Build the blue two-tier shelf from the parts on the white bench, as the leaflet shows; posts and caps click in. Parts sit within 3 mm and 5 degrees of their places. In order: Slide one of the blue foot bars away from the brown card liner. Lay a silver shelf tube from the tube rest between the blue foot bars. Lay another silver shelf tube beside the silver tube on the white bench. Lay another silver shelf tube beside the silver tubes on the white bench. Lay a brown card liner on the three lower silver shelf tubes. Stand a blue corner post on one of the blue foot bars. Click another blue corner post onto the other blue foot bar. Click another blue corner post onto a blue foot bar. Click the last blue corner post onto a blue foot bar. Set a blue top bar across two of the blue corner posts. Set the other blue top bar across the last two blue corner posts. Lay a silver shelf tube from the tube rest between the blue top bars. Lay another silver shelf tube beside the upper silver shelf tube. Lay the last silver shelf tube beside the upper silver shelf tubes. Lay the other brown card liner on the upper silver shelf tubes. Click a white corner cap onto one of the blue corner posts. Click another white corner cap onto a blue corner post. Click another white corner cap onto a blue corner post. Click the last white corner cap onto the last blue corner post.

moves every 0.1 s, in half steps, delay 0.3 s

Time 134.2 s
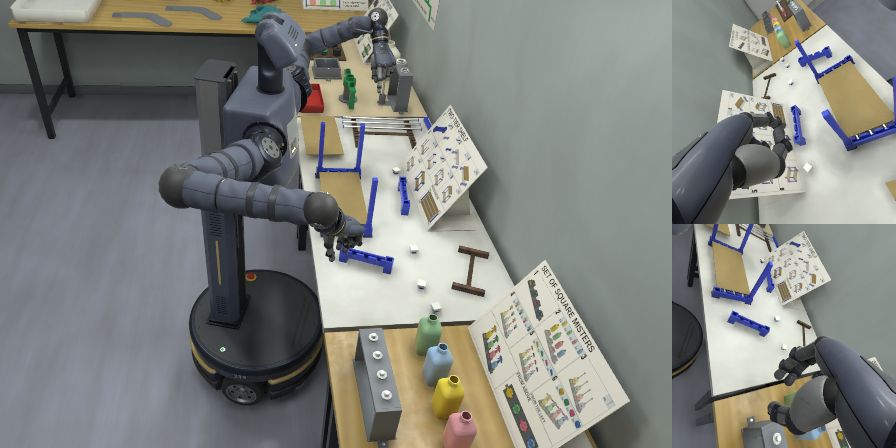C539 R518720495501600500557500582027t515526624i524568626m506568625r490540566l479539560e432678494 L558720726500600500473500596000t533422594i529390622m505460564r490463559l478463554e485708759

B500499441
B500499434
R497498500 B500499431
B500499433
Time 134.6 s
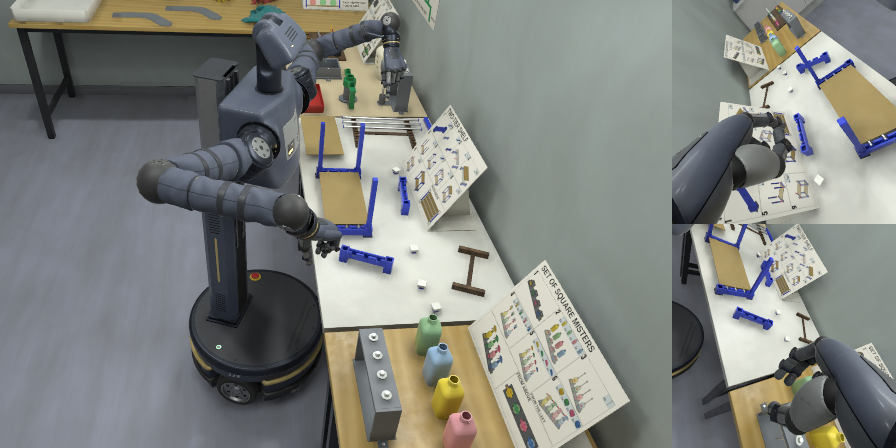C539 R505720490501600500564500577027t515526624i524568626m506568625r490540566l479539560e420678497 L566720717500600500482500598000t533422594i529390622m505460564r490463559l478463554e497708756

B499499439
B499499448
R502500501 B500499459
B500499475
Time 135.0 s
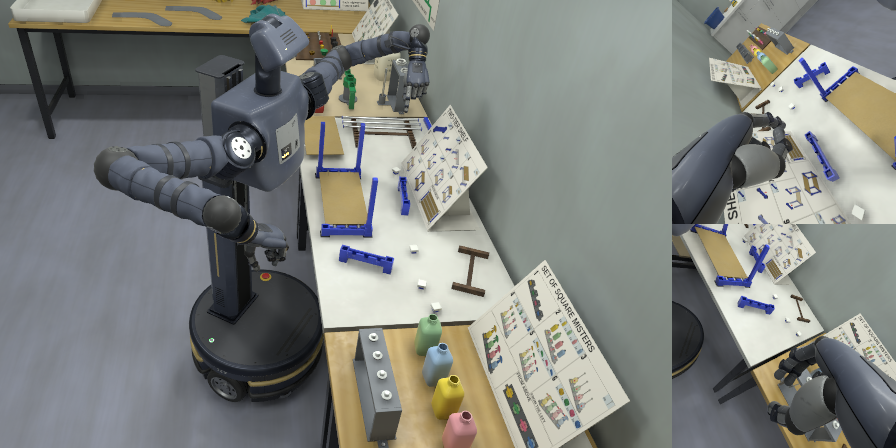C539 R473720482501600500580500560027t515526624i524568626m506568625r490540566l479539560e395678507 L584720689500600500505500600000t533422594i529390622m505460564r490463559l478463554e524708745

R504500501 B499499491
L499500504
hold
hold
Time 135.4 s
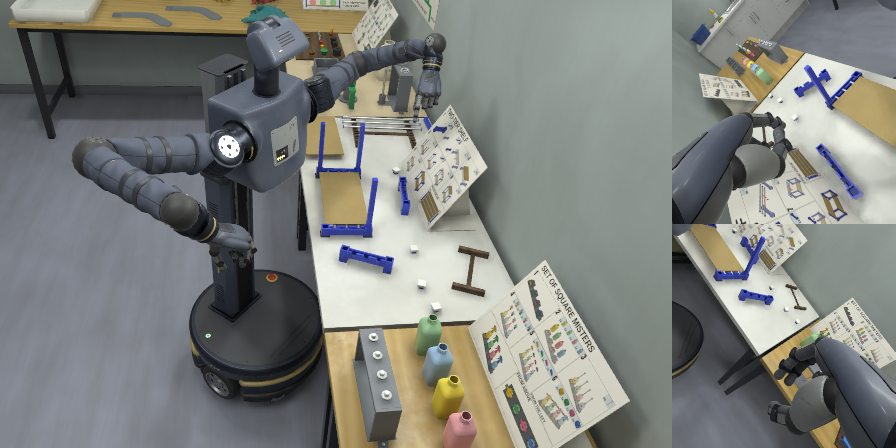C539 R459720481501600500586499552027t515526624i524568626m506568625r490540566l479539560e380678516 L590720675500600500515500599000t533422594i529390622m505460564r490463559l478463554e539708735

hold
L497500500
L482500514503494497500
L464502532505488494500
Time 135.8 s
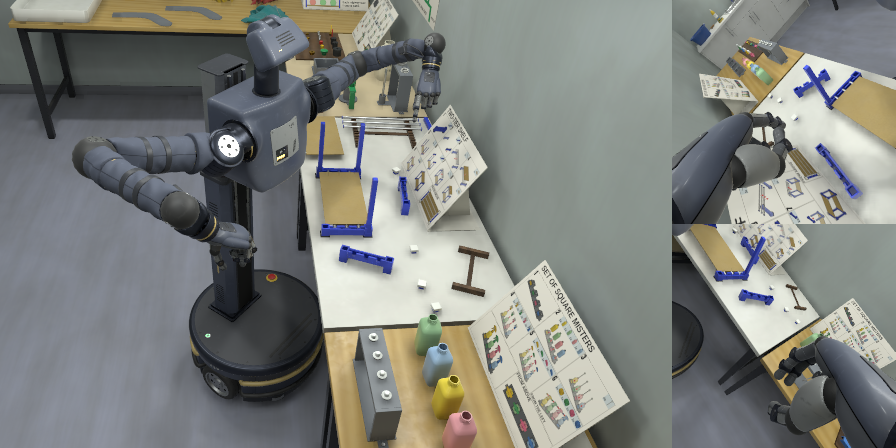C539 R459720481501600499586500552027t515526624i524568626m506568625r490540566l479539560e380678516 L590720676500600500515500599000t533422594i529390622m505460564r490463559l478463554e538708735

L445506556508482491500
L437512575509476489500e407544527
L440518586509472487500e392540522
L452522591510468485500e388530516
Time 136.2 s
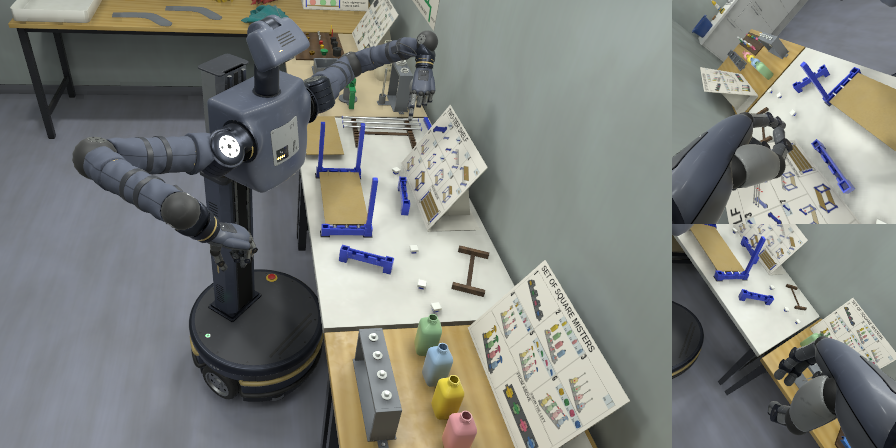C539 R459720481501600500586500552027t515526624i524568626m506568625r490540566l479539560e380678516 L585721681503600503509497600000t533422594i529390622m505460564r490463559l478463554e533710737

L463526593509466487500e400534505
L475530592508466488500e416542495
L487534590506466487500e426536491
L497536588506466487500e435530489
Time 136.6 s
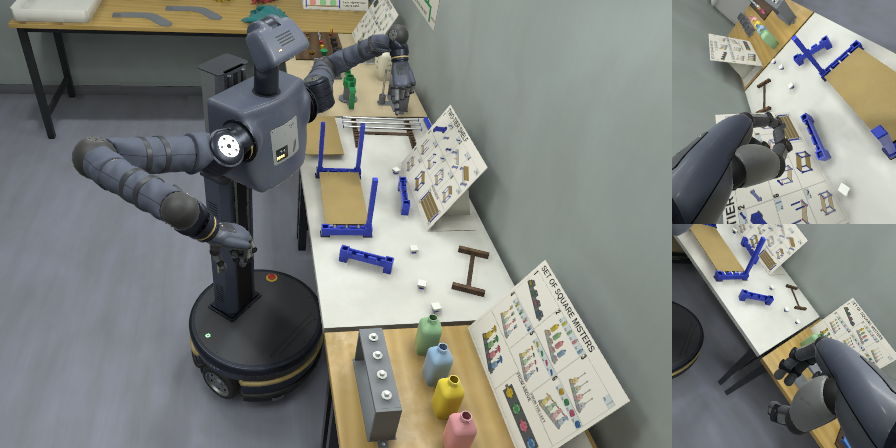C539 R459720481501600500586500552027t515526624i524568626m506568625r490540566l479539560e380678516 L573725700512598512485490598000t533422594i529390622m505460564r490463559l478463554e510718742

L505536585505466488500e447526488
L514538581502464489500e461524487
L521540579502464489500e474522488
L526540576501464490500e481524488
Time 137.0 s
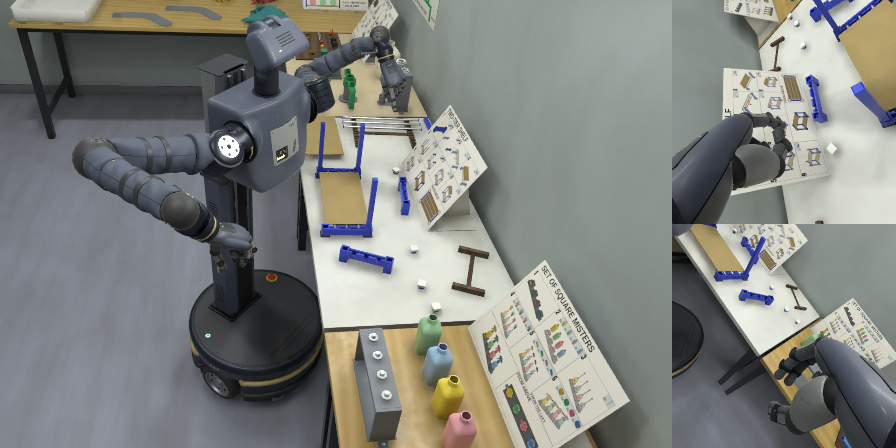C539 R459720481501600500586500552027t515526624i524568626m506568625r490540566l479539560e380678516 L571731718517597519462489592000t533422594i529390622m505460564r490463559l478463554e493726740

L533542574499464492500e494520492
L539544571499462492500e502516494
L544544568498462493500e511514496
L547544565497464495500e520512499
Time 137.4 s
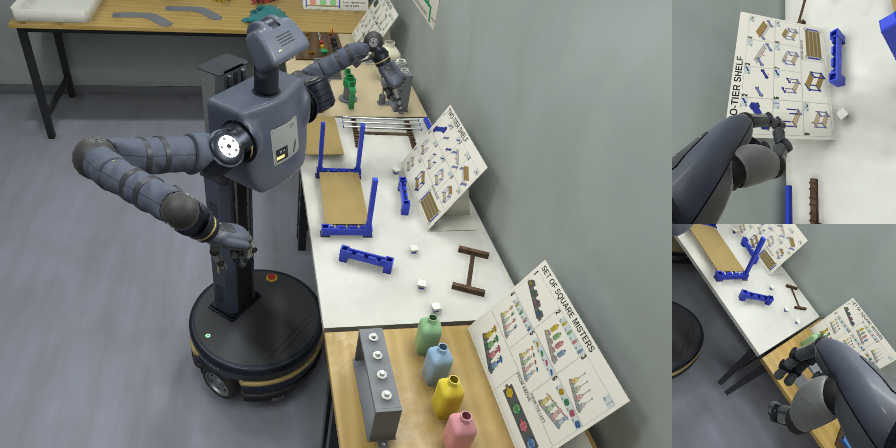C539 R459720481501600500586500552027t515526624i524568626m506568625r490540566l479539560e380678516 L575741738519595525435492576000t533422594i529390622m505460564r490463559l478463554e487731737

L554544563495464496500e528508501
L558546559495462496500e536506502
L562548557497462497500e544502504
L564550554496464499500e553500504
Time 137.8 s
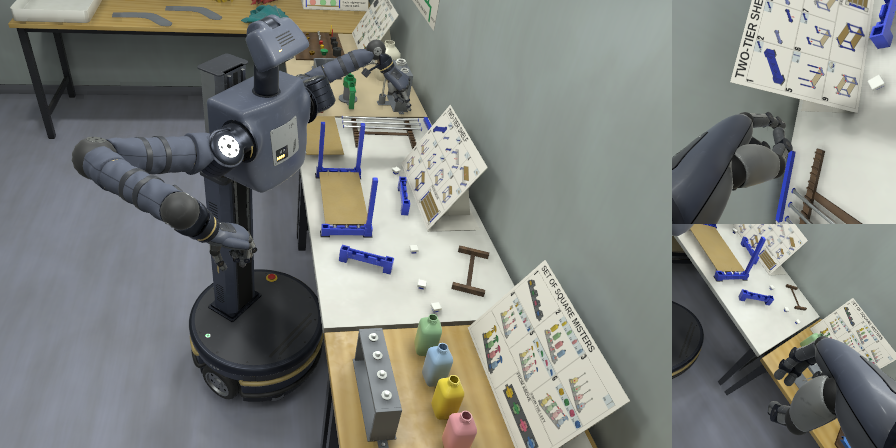C539 R459720481501600500586500552027t515526624i524568626m506568625r490540566l479539560e380678516 L584751754515595528416497554000t533422594i529390622m505460564r490463559l478463554e489735737

L569552552496464502500e564496503
L573556551495464503500e572492502
L577560546493464505500e584488499
L578566542495464506500
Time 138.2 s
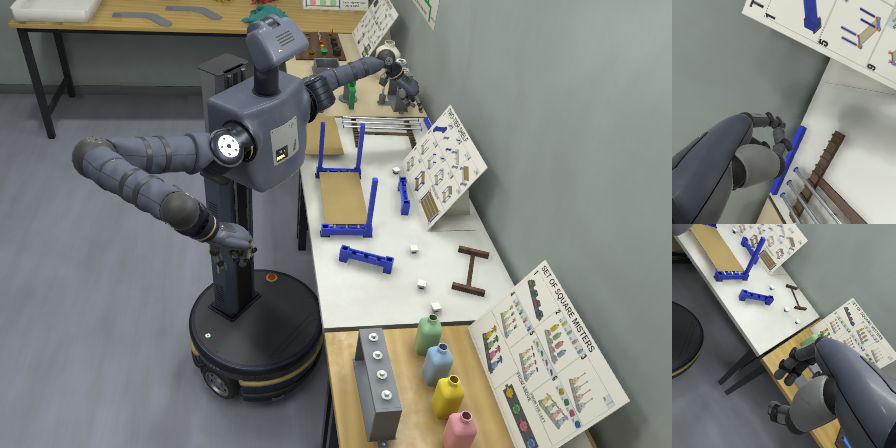C539 R459720481501600500586500552027t515526624i524568626m506568625r490540566l479539560e380678516 L597762767507596527404499529000t533422594i529390622m505460564r490463559l478463554e498735738

L573570535498468506500
L564570527498472506500
L545556518497480503500
L527538508499486502500
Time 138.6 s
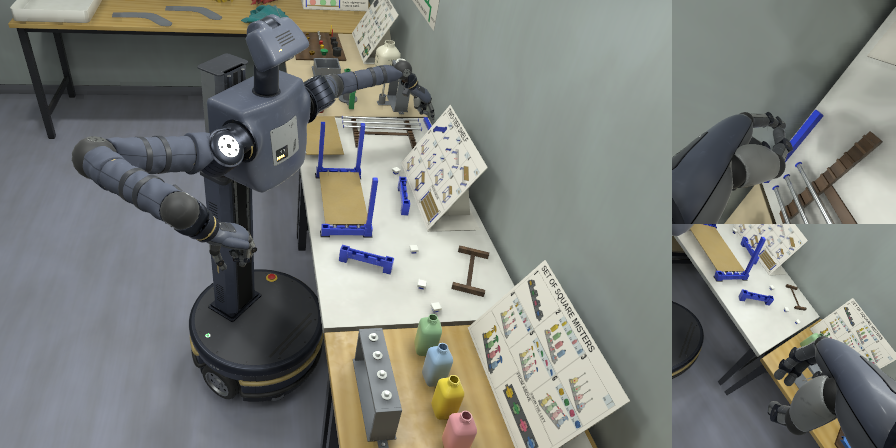C539 R459720481501600500586500552027t515526624i524568626m506568625r490540566l479539560e380678516 L612777777495597522400494502000t533422594i529390622m505460564r490463559l478463554e516732737

L513518503
hold
hold
hold
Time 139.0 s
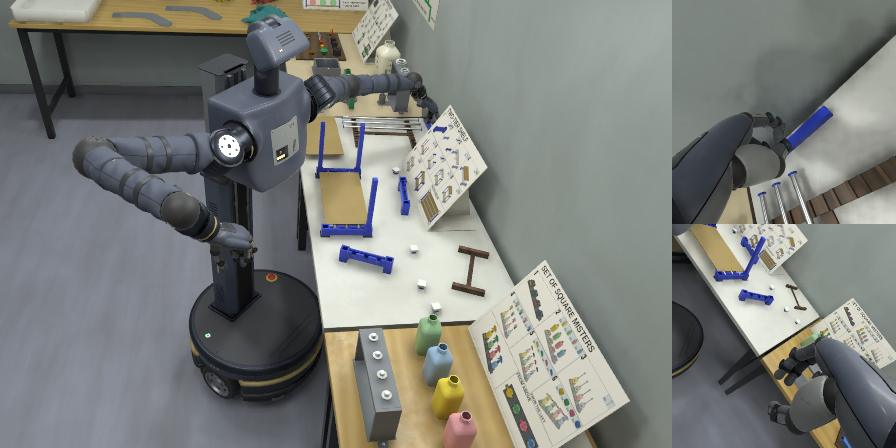C539 R459720481501600500586500552027t515526624i524568626m506568625r490540566l479539560e380678516 L620789780488597519401491489000t533422594i529390622m505460564r490463559l478463554e532729734

hold
hold
L501500498
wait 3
L506514500
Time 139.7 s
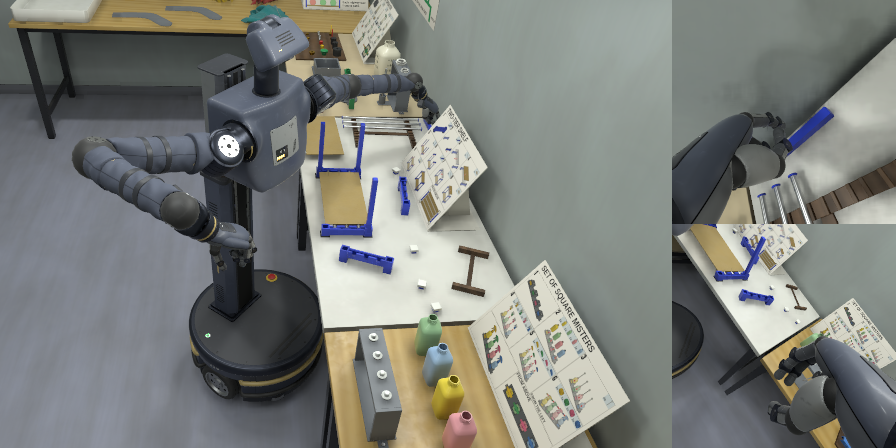C539 R459720481501600500586500552027t515526624i524568626m506568625r490540566l479539560e380678516 L621789780489597519401491489000t533422594i529390622m505460564r490463559l478463554e533729733

L509532502
L509538502
L507534501
L503528503
L499522502
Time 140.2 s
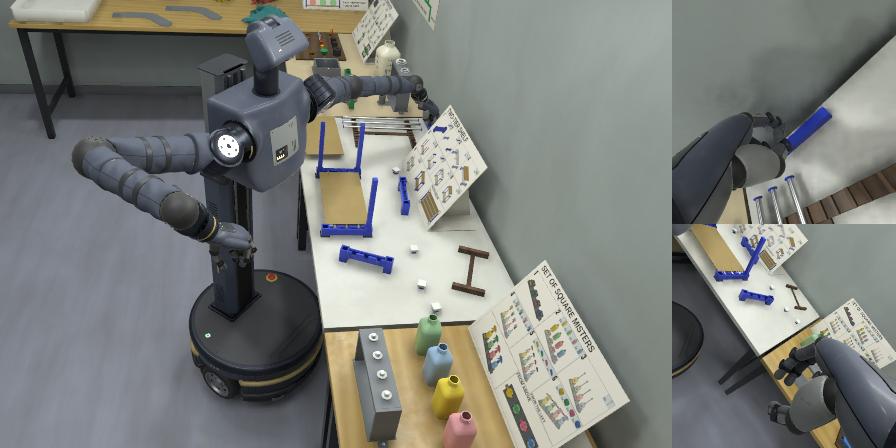C539 R459720481501600500586500552027t515526624i524568626m506568625r490540566l479539560e380678516 L622792780489597519401491489000t533422594i529390622m505460564r490463559l478463554e535730732

L491512498
L483504498e472512507
L477500499
L477500499
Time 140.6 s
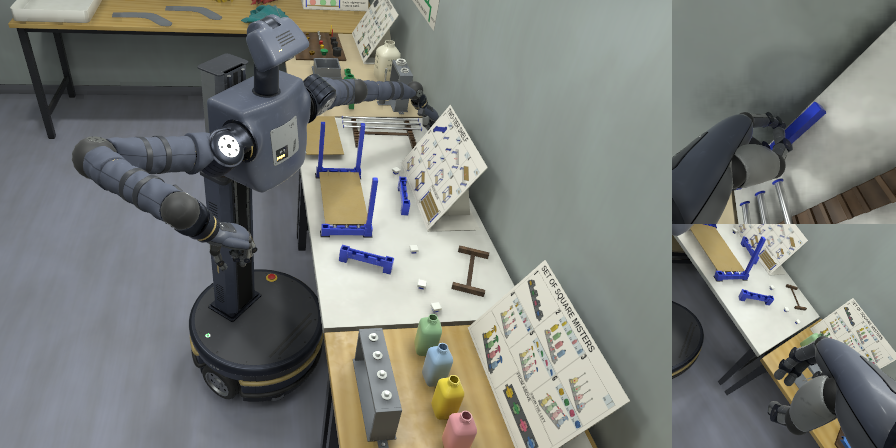C539 R459720481501600500586500552027t515526624i524568626m506568625r490540566l479539560e380678516 L623799781489597519401491489000t533422594i529390622m505460564r490463559l478463554e539732730

L479500497
L480500496
L479500497
L483496498
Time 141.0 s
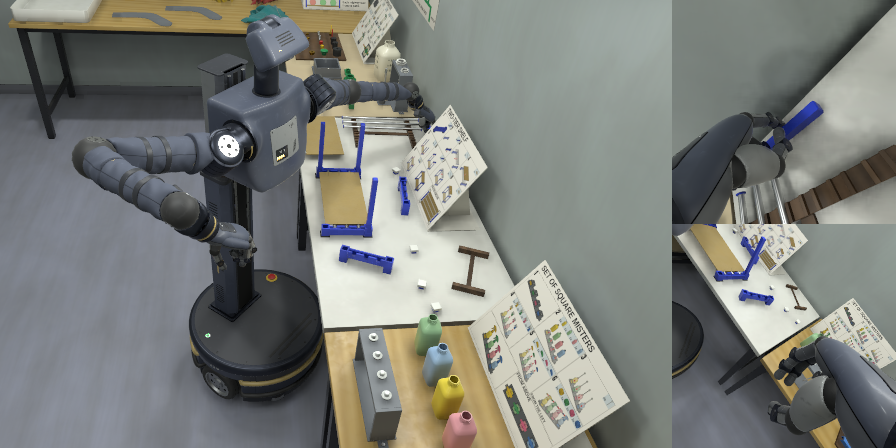C539 R459720481501600500586500552027t515526624i524568626m506568625r490540566l479539560e380678516 L618799780489597520401491489000t533422594i529390622m505460564r490463559l478463554e532734732

L493484499
L506472500
L510472498501506498500
L511476494504512495500
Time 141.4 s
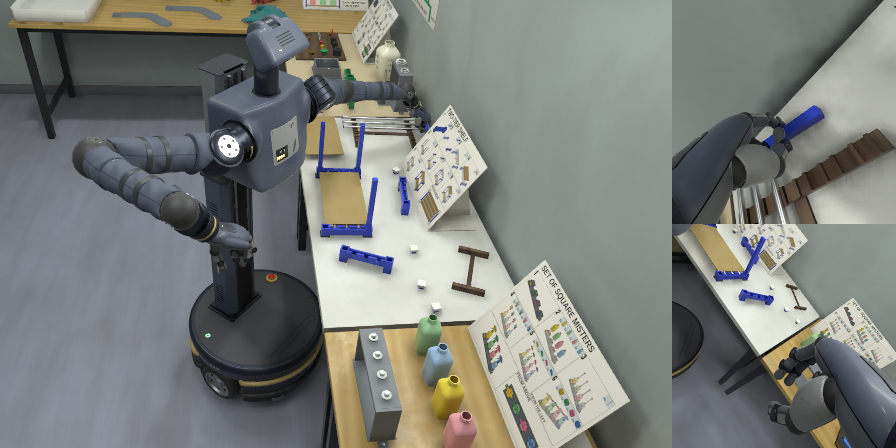C539 R459720481501600500586500552027t515526624i524568626m506568625r490540566l479539560e380678516 L614799780489597520401491489000t533422594i529390622m505460564r490463559l478463554e526735734

L509480492505516494500
L511480491505520494500
L513480488507522492500
L512482489507520492500
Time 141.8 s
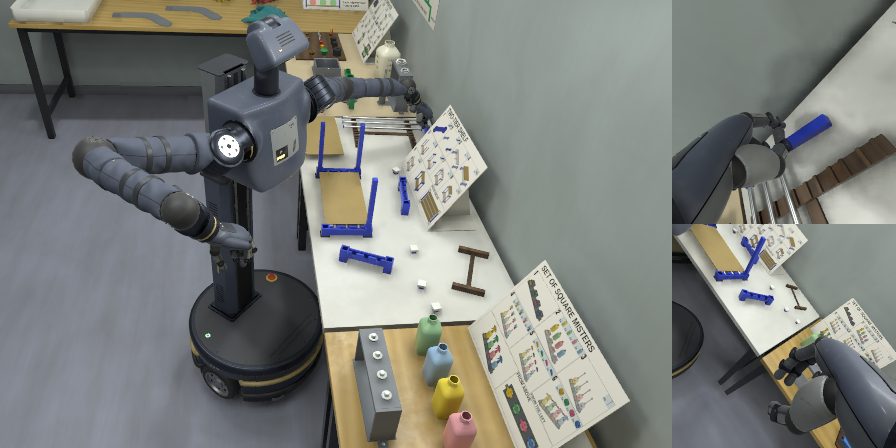C539 R459720481501600500586500552027t515526624i524568626m506568625r490540566l479539560e380678516 L616793779492597521400493493000t533422594i529390622m505460564r490463559l478463554e525733735

L509488492504516495500
L507492495503510497500
hold
L500498500498502499500
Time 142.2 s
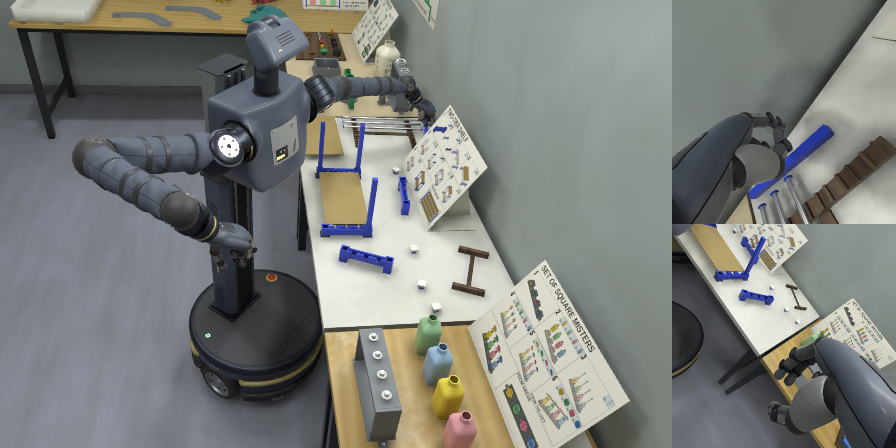C539 R459720481501600500586500552027t515526624i524568626m506568625r490540566l479539560e380678516 L619789777501596527400498508000t533422594i529390622m505460564r490463559l478463554e523733735

hold
L498500499500500500500
hold
L500500500
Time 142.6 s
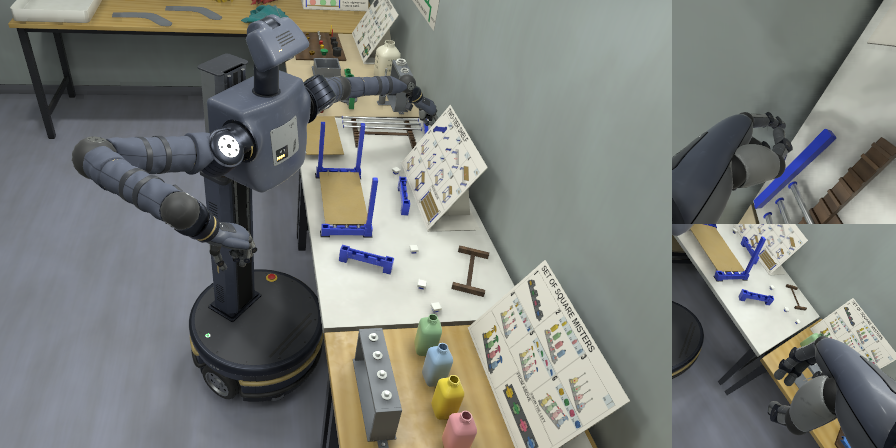C539 R459720481501600500586500552027t515526624i524568626m506568625r490540566l479539560e380678516 L620788776504596527401500513000t533422594i529390622m505460564r490463559l478463554e524733735

hold
Lt500507508i499501500m500501504
Lt497528524i498502501m500499524r500499501
Lt491556531i496503502m500474552r500500502l500500501
Lt485577520i496503502m501441554r500499505l501499503
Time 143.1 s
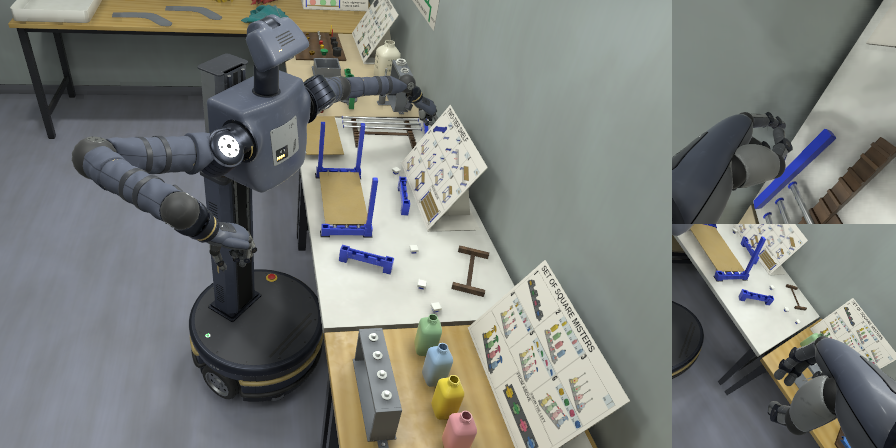C539 R459720481501600500586500552027t515526624i524568626m506568625r490540566l479539560e380678516 L620788776504596527401500513000t533422594i529390622m505460564r490463559l478463554e523733735

Lt486558508m501443535r500499504
Lt490538497m501462509r500498504l501499504
Lm500481500r500499501l500500502
Lr500499501l500500501
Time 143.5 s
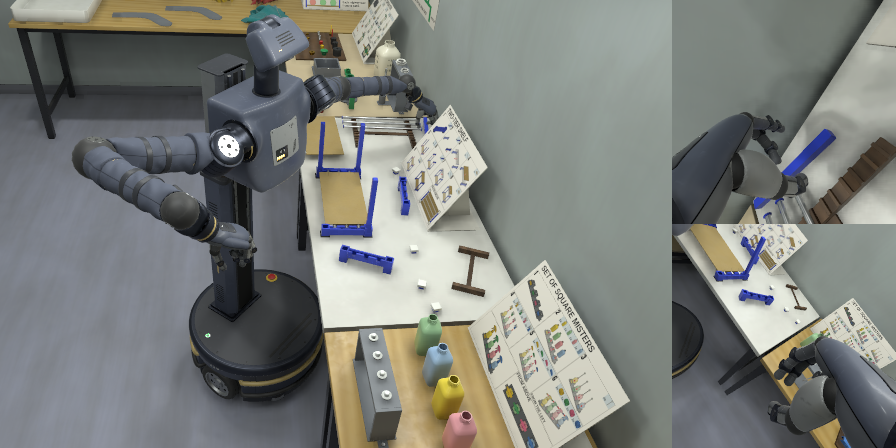C539 R459720481501600500586500552027t515526624i524568626m506568625r490540566l479539560e380678516 L620788776504596527401500513064t522487627i524393624m506423623r490462562l479462556e523733735

Lt500498500i500503501m500501499r500499501l500499501
Lt500487501i500515502m500511500
Lt500484501i500516501m500512500
Lt500487500i500513500m500512500
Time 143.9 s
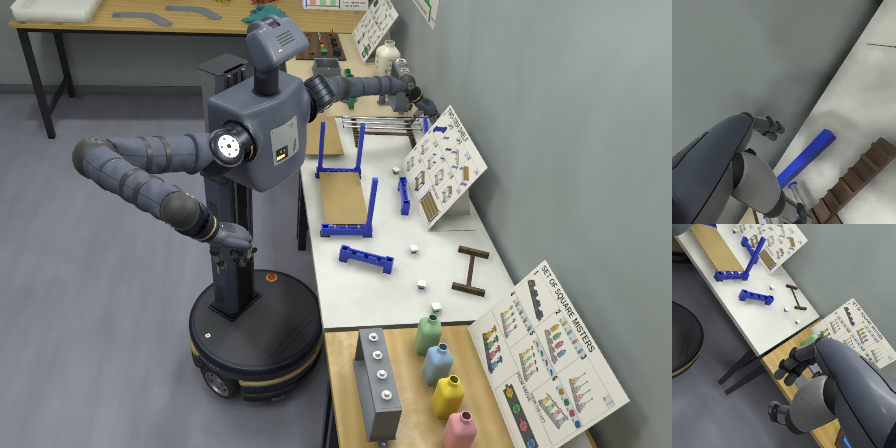C539 R459720481501600500586500552027t515526624i524568626m506568625r490540566l479539560e380678516 L620788776504596527401500513096t515511623i524394624m506395625r490460565l479462559e523733735

Lt500488500i500510500m500512500
Lt500486500i500512500m500512500
Lt500486500i500512500m500512500
Lt500489500i500512500m500512500
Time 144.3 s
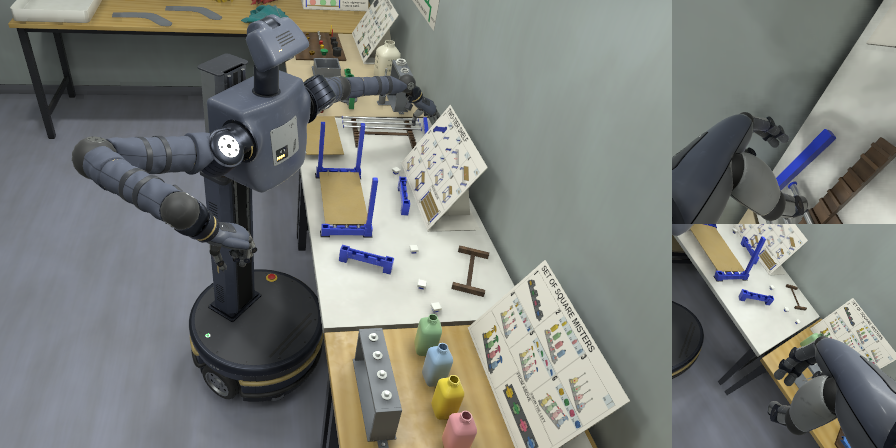C539 R459720481501600500586500552027t515526624i524568626m506568625r490540566l479539560e380678516 L620788776504596527401500513068t515494624i524411625m506410625r490460566l479461560e523733735

Lt500491500i500510500m500512500
Lt500499500i500502500m500502500
Li500501500m500501500
Lt500499500i500502500m500501500
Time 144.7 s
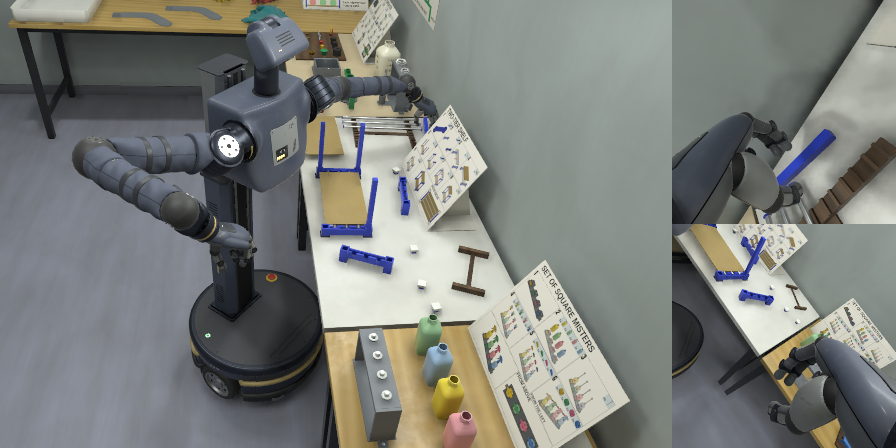C539 R459720481501600500586500552027t515526624i524568626m506568625r490540566l479539560e380678516 L620788776504596527401500513041t515480624i524425625m506423625r490460566l479461560e523733735

Lt501490498i499507499m500507499r500500499l500500498
Lt500497500i500503500m500504500r499500500l501500500
Lt500494499i500504499m500503499l500500499
L503496503498498499500t499503501i500498501m500499501r500500501l500500501
L506488505495496496500i500498500m500499500
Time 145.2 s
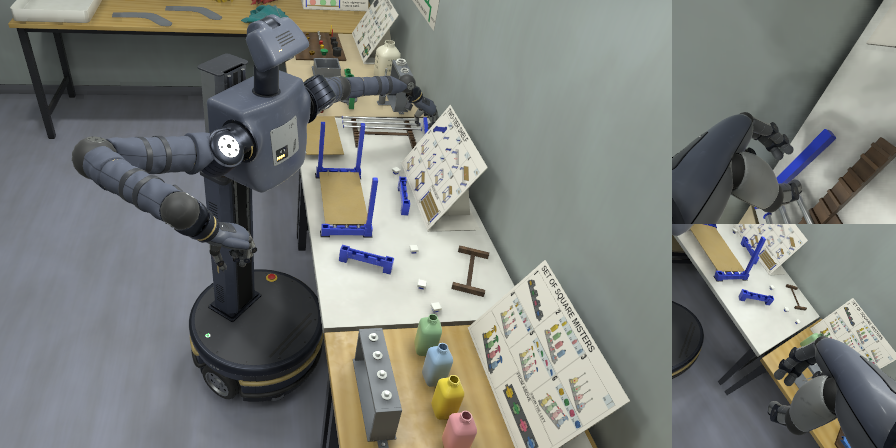C539 R459720481501600500586500552027t515526624i524568626m506568625r490540566l479539560e380678516 L620788776504596527401500513029t515475624i524432625m506430625r490460565l479461559e523733735

L516490503495494496500
L530500500498494499500
L530508497503494503500
L518516497505496504500
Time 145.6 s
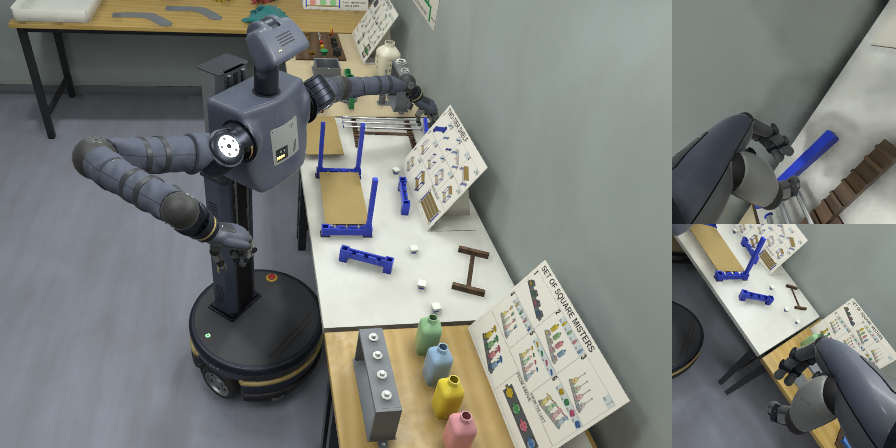C539 R459720481501600500586500552027t515526624i524568626m506568625r490540566l479539560e380678516 L620786777504596526401501512026t515474624i523432626m506432625r490460566l478461560e524733735

L506514500504498501500e510508495
hold
hold
hold
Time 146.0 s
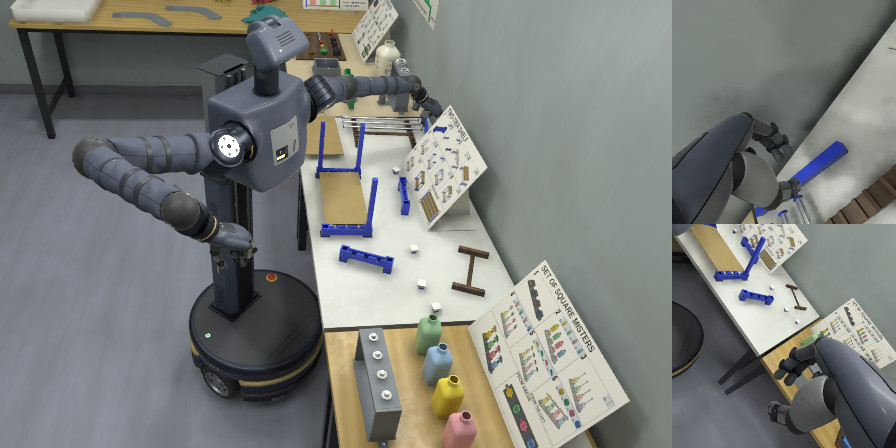C539 R459720481501600500586500552027t515526624i524568626m506568625r490540566l479539560e380678516 L625788777503596526400501508028t515475625i524431625m506432625r490460566l478461560e530731734

hold
hold
hold
L498502499
hold
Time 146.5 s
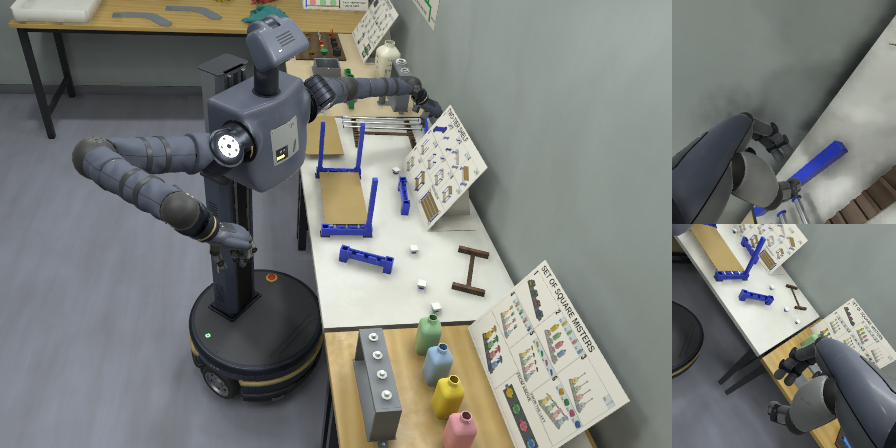C539 R459720481501600500586500552027t515526624i524568626m506568625r490540566l479539560e380678516 L626789777502596528400500507028t515475625i524431625m506432625r490460566l478461560e530732734

hold
L502514501
L502530501499500502500
L502538501
L502538501
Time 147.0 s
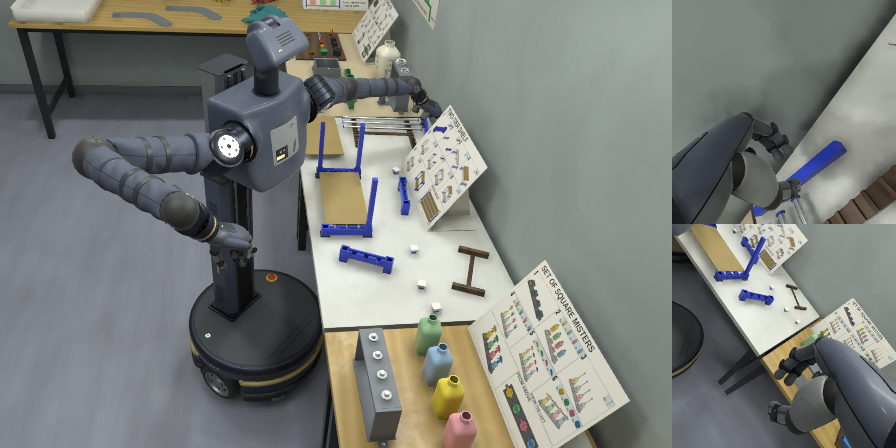C539 R459720481501600500586500552027t515526624i524568626m506568625r490540566l479539560e380678516 L625789777502596528400500507028t515475625i524431625m506432625r490460566l478461560e530732734

L500532500
L498524499
L498512499
L500504500
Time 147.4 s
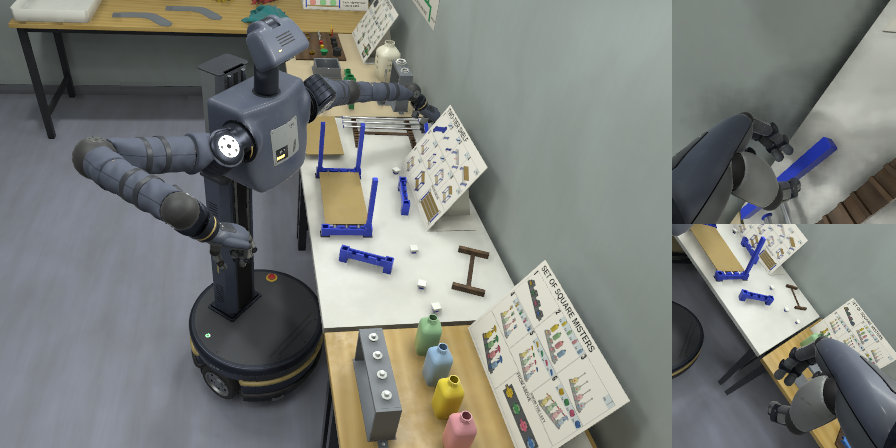C539 R459720481501600500586500552027t515526624i524568626m506568625r490540566l479539560e380678516 L626797777502596527400500507028t515475625i524431625m506432625r490460566l478461560e533735731

hold
Lt500495500i500503500m500504500
Lt500494500i500504500
Lt500494500i500504500m500504500
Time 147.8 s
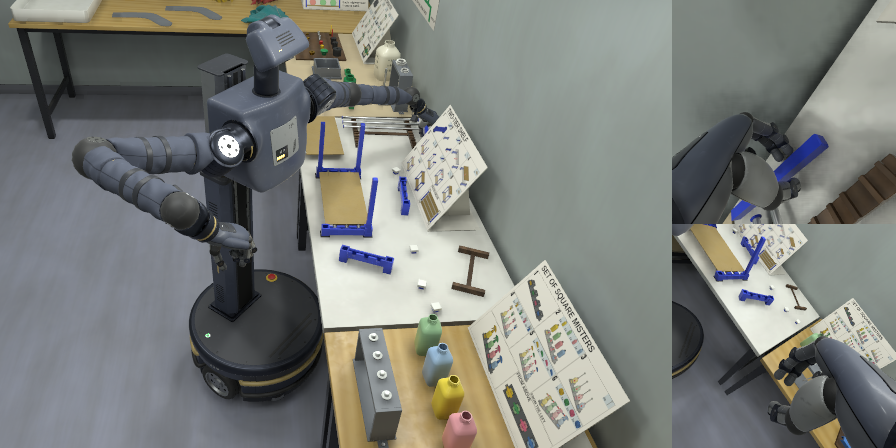C539 R459720481501600500586500552027t515526624i524568626m506568625r490540566l479539560e380678516 L625800777502596527400500507028t515475625i524431625m506432625r490460566l478461560e534736730

Lt500495500i500504500m500504500
Lt500495500i500504500m500504500
Lt500495500i500504500m500504500
Lt500500499i500504500m501500500
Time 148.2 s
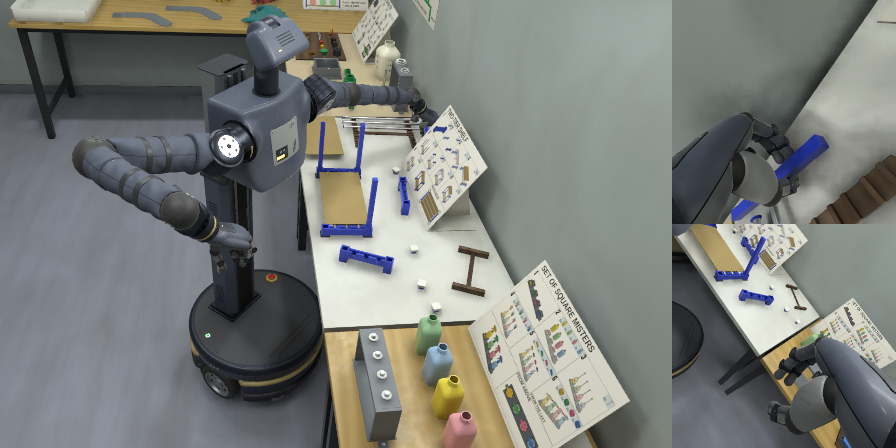C539 R459720481501600500586500552027t515526624i524568626m506568625r490540566l479539560e380678516 L626800777502596527400500507019t515469625i524435625m506435625r490460566l478461560e534736730

Lt500494498i500502499m500502499
Lt502483494i499506498m500507497r500500498l501500498
Lt503473490i498510496m499512495r500500497
L500498500t503473488i498513495m499513494l501500497
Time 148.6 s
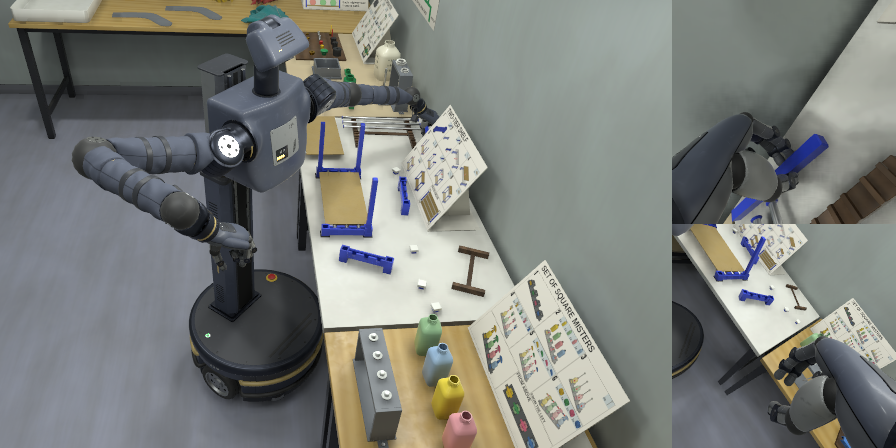C539 R459720481501600500586500552027t515526624i524568626m506568625r490540566l479539560e380678516 L626800777502596527400500507014t515467625i524438626m506438626r490460566l478461560e534736730

L500486500t503474489r500500497
L500470500m499513494r500500497l500500497
L500456500r500500497
L500450500r500500497l500500498
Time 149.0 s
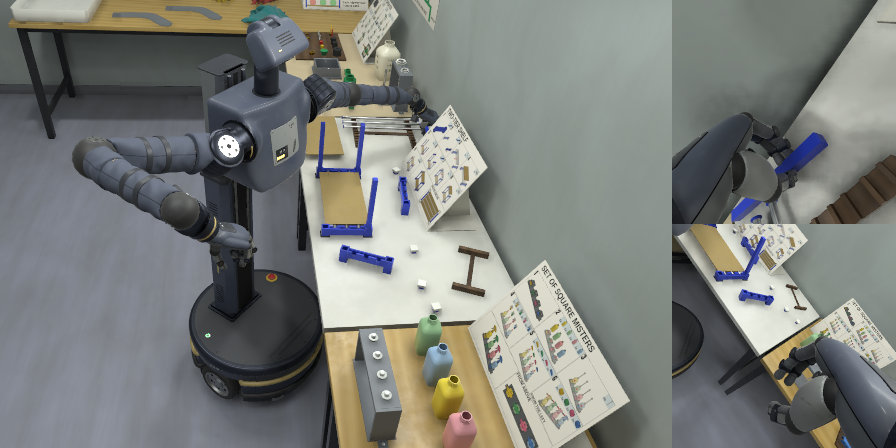C539 R459720481501600500586500552027t515526624i524568626m506568625r490540566l479539560e380678516 L626800777502596527400500507010t515464624i524439625m506439625r490460564l479461558e534736730

L500458500r500500497l500499498
L500472500
L500486500r500499498l500499498
hold
